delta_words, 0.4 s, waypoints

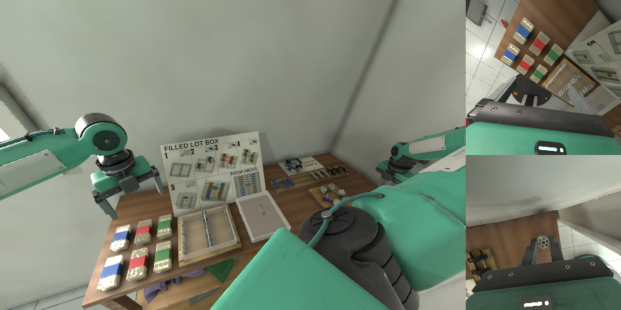R 695 535 493, 17 98 4, 27 0 -96, 24. L -261 353 276, 0 100 0, 73 0 69, 110. Base. Camera 588, 0 58 81, 100 0 0

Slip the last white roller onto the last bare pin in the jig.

R left 104 up 26 near 14 ccw 29 close 24 L left 1 near 1 tipaway 0 B500500500
